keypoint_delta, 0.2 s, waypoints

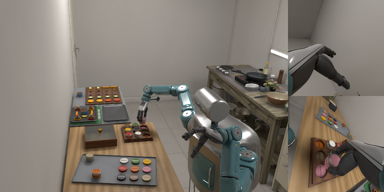R 17 959 1870, 0 100 -1, -49 -1 -87, 43, tips 15 18 124, 24 76 125, 6 76 125. L 195 591 931, -76 46 -47, 38 89 27, 96, tips 15 12 123, 21 -106 124, 4 -106 125. Base. Camera 1059, 1 38 92, 100 -3 0

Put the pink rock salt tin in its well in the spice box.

R507504515494500489508501515t502518496i499490498m500490497 L500500500 B500500500
